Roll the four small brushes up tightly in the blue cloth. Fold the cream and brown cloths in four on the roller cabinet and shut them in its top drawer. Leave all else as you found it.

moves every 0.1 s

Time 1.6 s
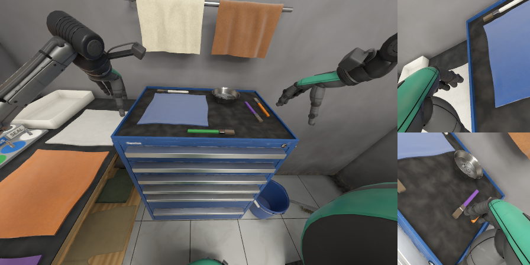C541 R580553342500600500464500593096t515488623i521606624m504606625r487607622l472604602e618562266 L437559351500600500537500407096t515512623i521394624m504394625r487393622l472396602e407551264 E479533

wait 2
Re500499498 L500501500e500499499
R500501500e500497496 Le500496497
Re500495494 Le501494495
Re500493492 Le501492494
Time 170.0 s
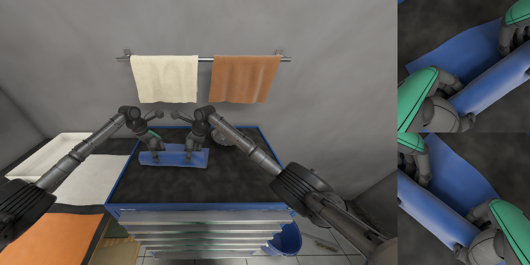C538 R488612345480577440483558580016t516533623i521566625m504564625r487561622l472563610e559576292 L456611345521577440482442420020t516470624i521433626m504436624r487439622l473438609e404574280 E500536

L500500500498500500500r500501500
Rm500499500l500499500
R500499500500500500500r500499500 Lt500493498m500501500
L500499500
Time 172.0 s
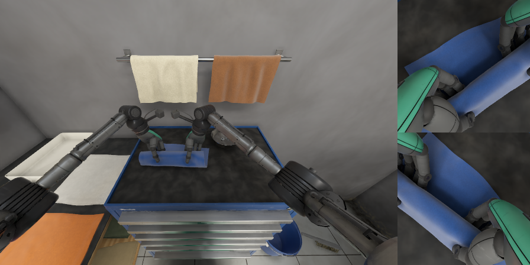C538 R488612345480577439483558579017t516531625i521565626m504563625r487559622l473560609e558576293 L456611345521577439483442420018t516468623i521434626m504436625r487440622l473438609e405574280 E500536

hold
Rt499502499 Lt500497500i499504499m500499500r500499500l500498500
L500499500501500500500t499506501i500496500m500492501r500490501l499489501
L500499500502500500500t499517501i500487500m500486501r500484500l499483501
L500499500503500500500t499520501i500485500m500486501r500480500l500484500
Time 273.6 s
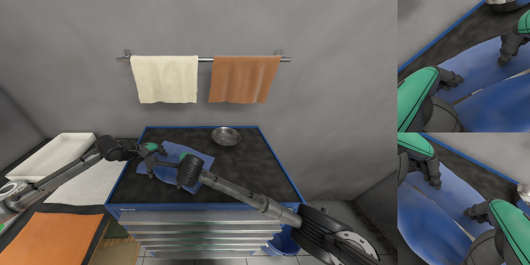C538 R484614331480598508510494599096t515488623i521604625m504606626r487606622l472603603e569594275 L456614341520598497470503405096t515512623i521395625m504394625r488393622l472397603e385575254 E500536

R500499503499501500500 L500499502
R501500503499501500500 L501500502
R501500503499501500500 L501500502499500500500
R501500503499501500500 L501500503
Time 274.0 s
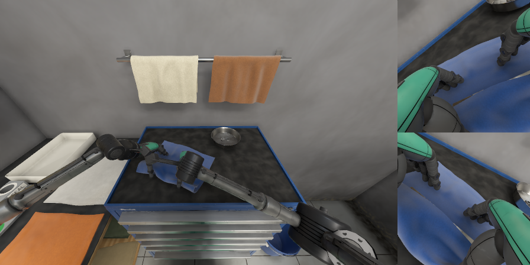C538 R484615333480598507511495599096t515488623i521604625m504606626r487606622l472603603e568594276 L456614342520598497470503405096t515512623i521396625m504394625r488393622l472397603e386575255 E500536

R501500503499501500500 L501499503
R501500503499501500500 L501500503
R501500503499501500500 L501500502
R501500503499501500500 L500500502
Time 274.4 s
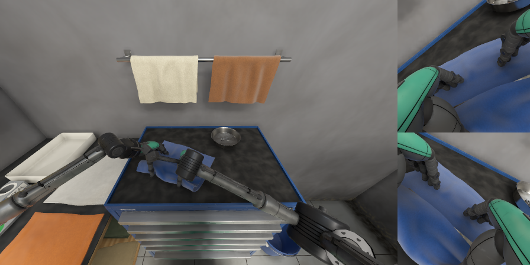C538 R485615334480598506512497599096t515488623i521604625m504606626r487606622l472603603e568594276 L457614343520598497470503405096t515512623i521396625m504394625r488393622l472397603e387576256 E500536

R501500503499501500500 L500500502499500500500
R500500503499501500500 L501500502
R500500503499501500500 L501500502
hold
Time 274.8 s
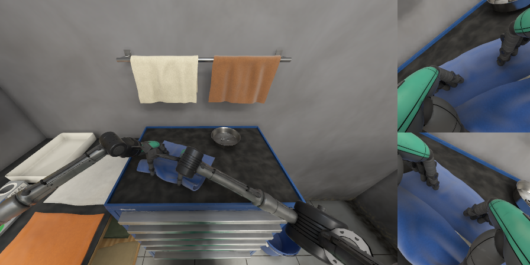C538 R485615335480598504514498599096t515488623i521604625m504606626r487606622l472603603e567593277 L457615344520598496470502405096t515512623i521396625m504394625r488393622l472397603e387576257 E500536

L500499501
hold
hold
hold
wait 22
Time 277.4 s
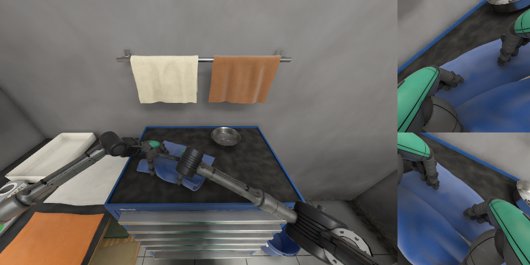C538 R485615335480598504514498599096t515488623i521604625m504606626r487606622l472603603e567593277 L457614344520598496470502405096t515512623i521396625m504394625r488393622l472397603e387576257 E500536

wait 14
R500500500 L500501500
R500501500 L501502500
R500502500
R500502500 L501502500
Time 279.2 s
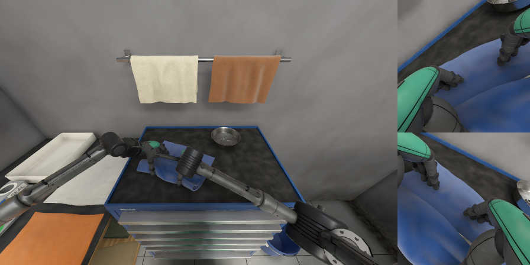C538 R485615335480598504514498599096t515488623i521604625m504606626r487606622l472603603e567593277 L457615344520598496470502405096t515512623i521396625m504394625r488393622l472397603e388576257 E500536

R500502500 L500502500
L500502499
R499501500 L500502499
R499501501
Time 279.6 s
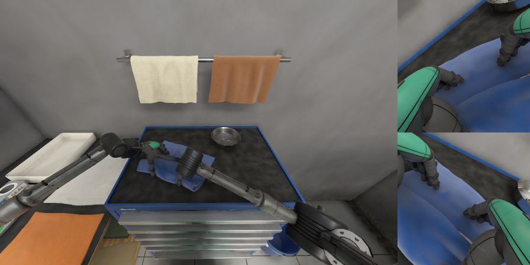C538 R485616335480598505514498599096t515488623i521604625m504607625r487607622l472603603e567594277 L457615344520598496470502405096t515512623i521395625m504393625r488393621l472397603e388577257 E500536

Lm500501500
R500501500 L501502500
R500501500 Lr500501500
hold
Lm500501501
Rm500499499
hold
L500502500
Lm500502500r500500501
Rt500501500m500499501
R500501502r500501500 L500502500499499500500
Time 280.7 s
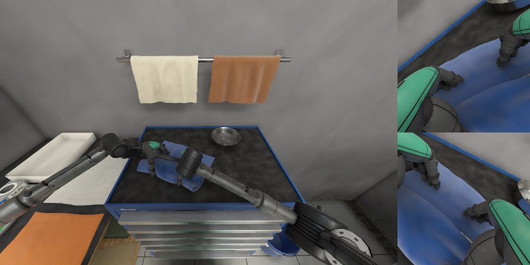C538 R484616335480598505514498599096t515488623i521604625m504607625r487607622l472603603e566594277 L457615344520598497470503405096t515513623i521395625m504394625r488393622l472397603e388577257 E500536

R501501506499497500500 L499501502498498500500
R501501509499495500500 L499502503498497500500m500501501
R502501510499494500500 L498502504498496500500
R502502510499495500500 L498502504498496500500
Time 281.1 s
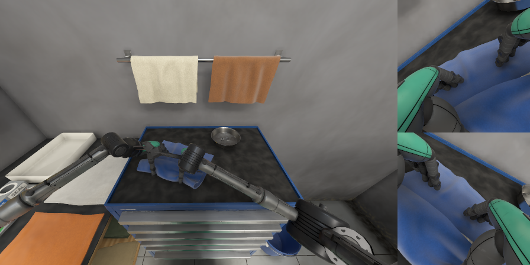C538 R485616338480598503507499600096t515488623i521604625m504606625r487607622l472603603e567593278 L457615345520598497475502403096t515513623i521395625m505394625r488393622l472397603e388577257 E500536

R502502511499495500500r500499500 L497502504498496500500r499500499
R502502511499495500500t500499500 L498503504498496500500
R502502511499494500500 L498503504498496500500m499500500
R501502511498494501500 L497502505498497500500r499500500
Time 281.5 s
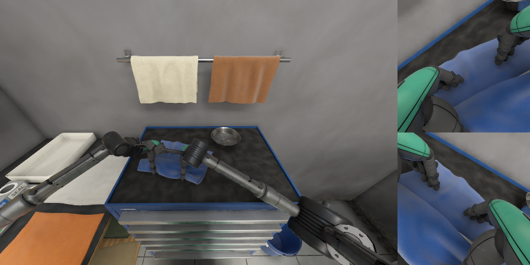C538 R485616342480598501500499600096t515487623i521604625m504605625r488606622l472603603e569591279 L456615347521598497479501402096t515513623i521395625m505394625r488393621l472397603e389578258 E500536

R501502511498494501500t500501500m499501501 L497502505498497500500m498500500
R501502511498495500500 L498503504498496500500
R501502511499495500500r500501500 L498503504498496501500
R500502511499495500500 L498503503498496501500
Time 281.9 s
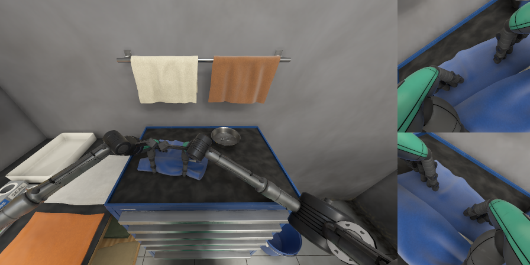C538 R486615346479598499493500600096t515488623i521604625m504606626r488607622l472603603e569590280 L456615348521598497484500401096t515512623i521395625m504394625r487393621l472397603e390578259 E500536

R499503511498494500500 L497503504498496500500m498500501
R499502511498494500500 L497503503498496500500
R499502510498495500500 L497503503498496500500
R499503511498495500500 L497503503498496500500
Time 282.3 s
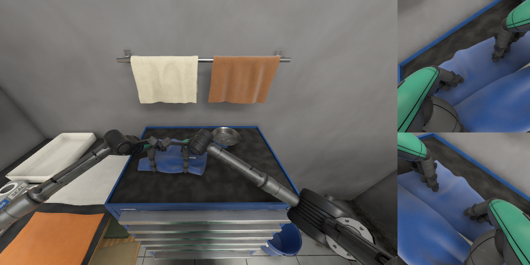C538 R485615349480598496485501599096t515488623i521604625m504606626r488607622l472603603e569588282 L455615349521598497489500401096t515512623i521395625m504393626r487393621l472397603e390579259 E500536

R499503511499495500500m500501500 L497503504498496500500
R499502511499494500500 L497503504498496501500
R499502511498494500500 L498504503497496500500m499501500
R499502509498496500500 L498504503498497500500
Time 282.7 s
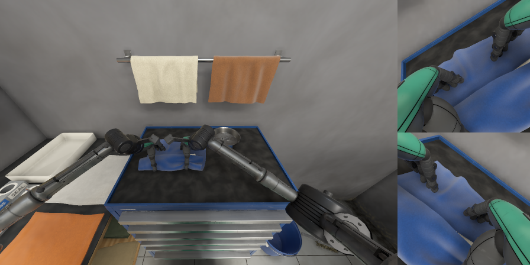C538 R485615353480598494477501597096t515488623i521604625m504606626r488607622l472603603e568586284 L454615350522598497494499400096t515512623i521395625m504393625r487393621l472397603e391579260 E500536

R500503505 L498503502498498500500
R500503502499499500500
Rm499501499
hold
Lr500500501
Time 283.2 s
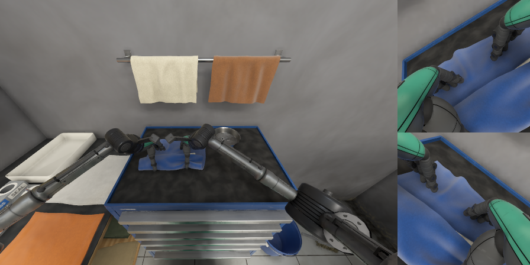C538 R485615354480598494476501597096t515488623i521604625m504607625r488607622l472603603e568586284 L454615351521598498495499400096t515512623i521395625m504393625r487393622l472397603e391579260 E500536

Rm499500500
Lm498501500
hold
Rm500500501r500499500
Lm499501501
Rm500499501 Lr500500499
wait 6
Lm500501500
hold
hold
hold
Lr500500501
Rr500500501
Lm500501501
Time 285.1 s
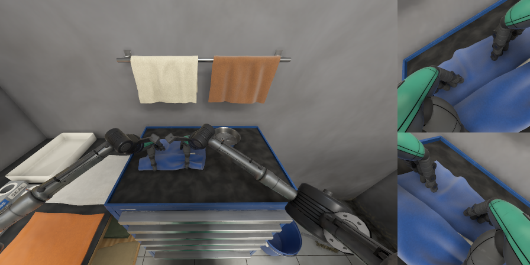C538 R485615354480598494476501597096t515488623i521604625m504607625r488607622l472603603e568586284 L454615351521598498495499400096t515512623i521395625m504394625r488393622l472397603e391579260 E500536

hold
Lr500501500
hold
Rr500500499
hold
Lm499501501
Lr499500500
hold
Lm499501500r499500499
Rr499500500
Rm499499500
hold
R501499500496501500500 L499500501496502500500
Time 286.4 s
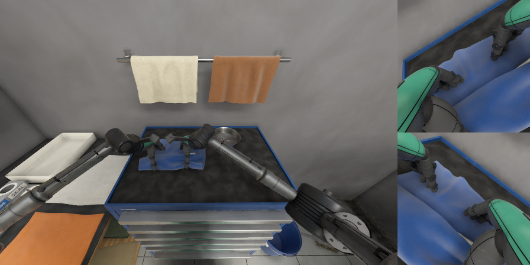C538 R485615354480598494476501597096t515488623i521604625m504607625r487607621l472603603e568586284 L454615351521598498495499400096t515512623i521395625m504394625r487393621l472397603e391579260 E500536

R503492498490504499500 L499494503491506500500r500500501
R504486497486506499500 L499488504486508500500
R504483497484505499500r500500501 L500485504484508499500
R503486497483503499500m501500500 L500486502484507499500m501500500
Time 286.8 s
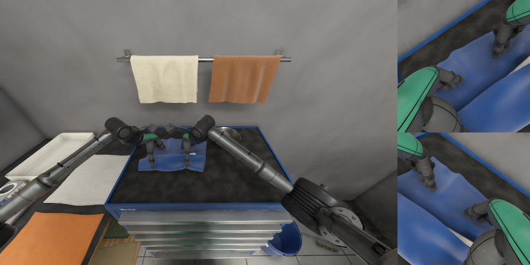C538 R486611351479596479482517597096t515488623i521604625m503606625r487607621l472603603e565583287 L454611351521596481486483402096t515512623i521395625m503395626r487393622l472397603e394577267 E500536

R502489497483501499500r501500500 L500489500484504500500m501499500
R500492496483500499500 L500491498483501500500
R500493497483500500500 L500493497482500500500
R500494498483500500500e487485510 L500494497483500500500
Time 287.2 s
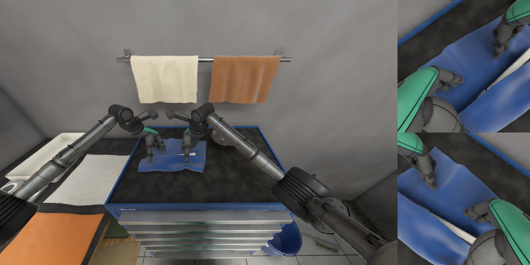C538 R486607349479588457483540590096t515488623i521604625m504606625r488607622l472603603e559578291 L454607349521588458483461410096t515512623i521395625m504394626r487393622l472397603e400574275 E500536

R500496497484500500500e491482511 L500495498483500500500
R500498497487500499500e494484509 L500497497486500501500
R501501497491500500500 L500500496490500501500
R501502496495500500500 L501502495495500500500
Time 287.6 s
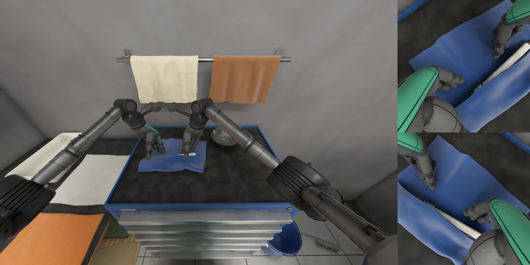C538 R486606347479578441483556581096t515488623i521604625m504606625r488607621l472603603e556573294 L454606347520578441483444419096t515512623i521395625m504394626r487393622l472397603e404572281 E500536

R500501494e504500500 L500501495498500500500
R500501493e507499500 L500501494
R501501493e509499500 L500501493r501500500
R500500493e507499500 L500501492
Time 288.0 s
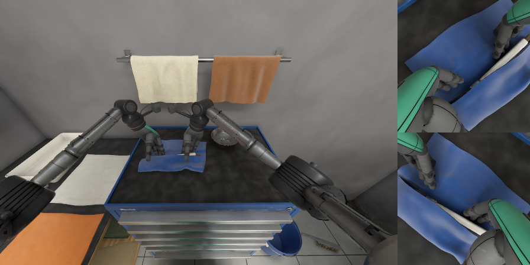C538 R486606345479578440483557580096t515488623i521604625m504606625r488607621l472603603e559572294 L454606345520577440483443420096t515512623i521395625m504394626r487393622l472397603e404573280 E500536

R500500493 L500501492
R500499493r499499500 L500500493
R500499493 L500499494
R500497495 L500497495r499500499
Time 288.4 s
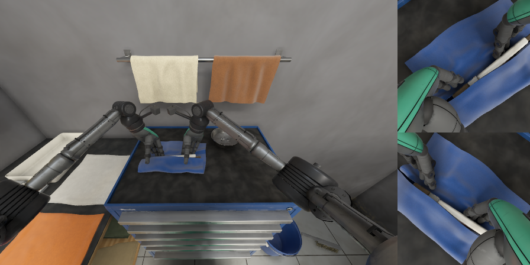C538 R486606342479578441483557580096t515488623i521604625m504606625r487607621l472603603e561573294 L454606342520578440483443420096t515512623i521395625m504394626r488393622l472397603e402573278 E500536

R500495497r500500501e503497501 L500495496
R500493498e504493503 L500493498r499500500
R500492498e505492504 L500492499
R500492499e504493503 L500491499
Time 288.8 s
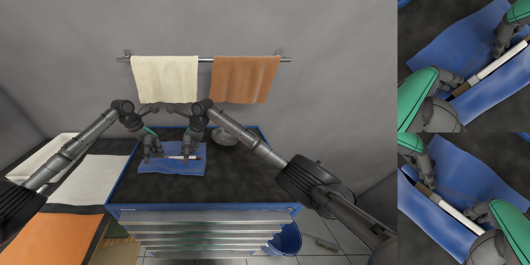C538 R486603341479578440483557580096t515488623i521604625m504606625r487607622l472603603e562571295 L454604341520577440483442420096t515512623i521395625m504394626r487393621l472397603e402573278 E500536

R500492499r500500499 L500492499
R500491499 L500491499
R500492498e503494502 L500492498
R500494498e504494502 L500493499
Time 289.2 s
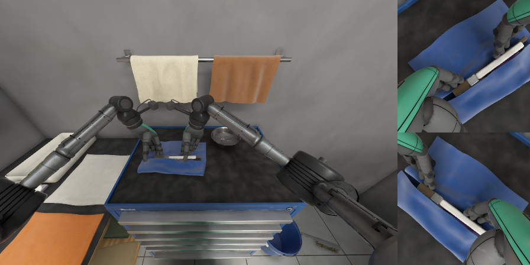C538 R486600341479578440483557580096t515488623i521604625m504606625r487607621l472603603e563569296 L454600341520577440483442420096t515512623i521395625m504394626r487393622l472397603e401572279 E500536

hold
R501499500
hold
hold
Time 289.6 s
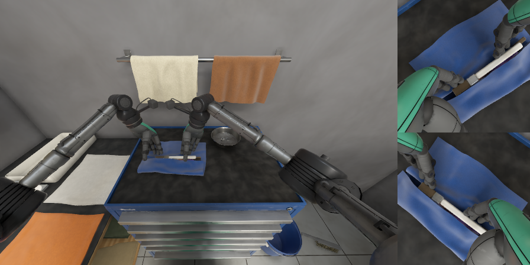C538 R486599341479578440483557580096t515488623i521604625m504606625r487607621l472603603e564568296 L454599341520577440483442420096t515512623i521395625m504394626r487393622l472397603e401572279 E500536

L500499499
hold
hold
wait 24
R501501504504500500500 L502501504504500500500
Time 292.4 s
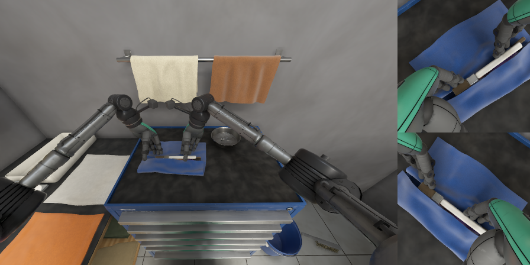C538 R486599341479578440483557580096t515488623i521604625m504606625r487607621l472603603e564568296 L454599341520577440483443420096t515512623i521395625m504394626r487393622l472397603e401572279 E500536

R502503509509500500500 L504503508509500500500
R502505510512500500500 L504504510512500499500
R502506509512500500500 L503505509512500499500
R501507507512500500500 L502507507512500500500
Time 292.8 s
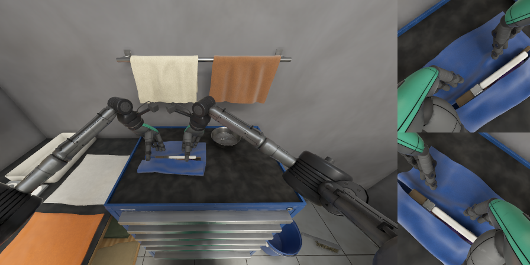C538 R487602346480586454483544588096t515488623i521604625m504606625r487607621l472603603e566569295 L455602345521586453482456412096t515512623i521395625m504394626r487393622l472397603e400573277 E500536

R500509505512500501500 L501508505512500500500
R499510503511500501500 L500510504512500500500
R500510503511500500500 L500510503511500500500
R500509502508500500500 L500509502508500500500
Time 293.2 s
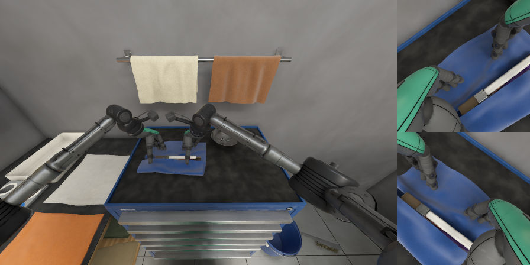C538 R487606348480592468483529594096t515488623i521604625m504606625r487607621l472603603e570572293 L456606347520592467482470406096t515512623i521395625m504394626r487393622l472397603e397575272 E500536

R500508501505500500500 L500508502505500500500
R500507501 L500508502503499500500
R500507501501500500500 L500508501
R500507501501500500500 L500506500501500500500
